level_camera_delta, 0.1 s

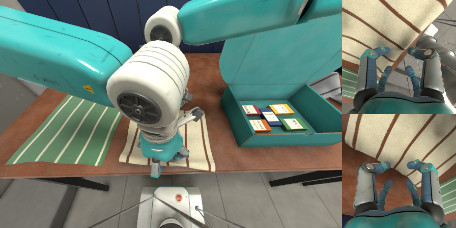R -9 291 266, 0 100 1, -97 0 22, 50, tips 0 -32 123, 32 0 123, 0 31 123, -32 0 123. L -21 291 98, -1 100 -1, 98 1 -22, 52, tips 0 33 123, 32 0 123, 0 -32 123, -33 0 123. Base. Head 0 52. Camera 352, 0 79 61, 100 0 0

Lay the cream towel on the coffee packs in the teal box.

R500500500500500500499t500500499i500500500m500500500r500500500 L500500500500500500541t500525504i537500501m500474503r464500501 B500500500
